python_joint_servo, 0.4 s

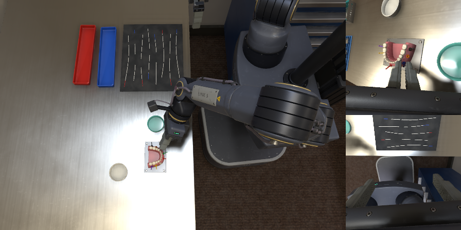R joints -53 7 -23 91 -15 93 30, 355 -131 292, 0 0 -100, 0 -100 0, 110. L joints -17 37 5 116 -83 60 -105, 477 194 40, 42 51 -75, -1 -83 -56, 7. Torso joints 474. Camera 461 345 860, -3 -29 -96, -99 10 0
right.servo_j([-0.925, 0.116, -0.407, 1.593, -0.258, 1.618, 0.526])
right.gripper.move(0.110)
left.servo_j([-0.298, 0.652, 0.087, 2.026, -1.454, 1.054, -1.829])
left.gripper.move(0.007)
torso.move(0.474)

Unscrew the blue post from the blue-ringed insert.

left.servo_j([-0.297, 0.654, 0.089, 2.028, -1.462, 1.055, -1.935])
left.gripper.move(0.009)
